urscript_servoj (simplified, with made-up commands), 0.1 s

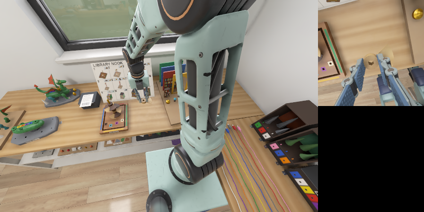R joints -16 16 7 117 -4 48 23, 410 149 971, -1 -2 -100, 2 -100 2, 29. Torso joints 354. Base. Head -10 55. Camera -9 123 1479, 56 -10 -82, -17 -99 0
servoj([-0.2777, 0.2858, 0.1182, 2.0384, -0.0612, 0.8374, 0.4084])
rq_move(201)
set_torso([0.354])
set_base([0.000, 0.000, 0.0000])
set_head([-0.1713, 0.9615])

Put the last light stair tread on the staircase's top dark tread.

servoj([-0.3787, 0.3528, 0.1457, 1.8946, -0.0674, 0.9122, 0.5505])
rq_move(217)
